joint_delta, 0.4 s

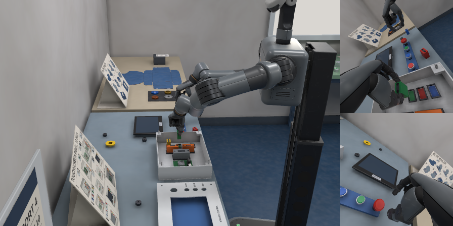R joints -5 49 -13 118 27 -62 32, 520 -331 141, 1 0 -100, 100 0 1, 21, tips 17 20 124, 26 72 125, 6 44 75, -13 40 67. L joints 72 44 -103 105 42 -27 46, 505 -30 98, -3 2 -100, -52 85 3, 13, tips 16 -27 123, 25 -67 125, 6 -45 63, -14 -42 56. Torso joints 760. Base. Camera 308 1587 928, 14 -90 -41, -99 -15 1

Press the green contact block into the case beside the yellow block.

R501500500499500500500499t499500500i500500500m500499500r500500500 L449472505452455514502487t503483495i499516495m500500500r500500500 B500500500
